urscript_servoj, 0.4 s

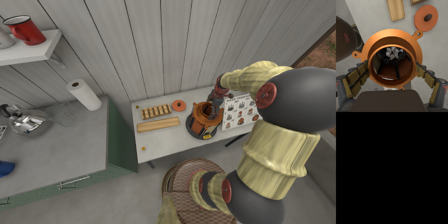R joints 11 -2 33 102 0 47 -103, 501 -93 246, 0 0 -100, 100 3 0, 127. Torso joints 186. Base. Camera 47 192 924, 54 1 -84, 3 -100 0
servoj([0.1963, -0.0392, 0.5689, 1.7774, -0.0041, 0.8264, -1.7920])
rq_move(10)
set_torso([0.186])
set_base([0.000, 0.000, 0.0000])

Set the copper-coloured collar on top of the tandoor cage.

servoj([0.1957, -0.0314, 0.5772, 1.7783, -0.0041, 0.8088, -1.7914])
rq_move(35)
set_base([0.000, 0.000, 0.0001])
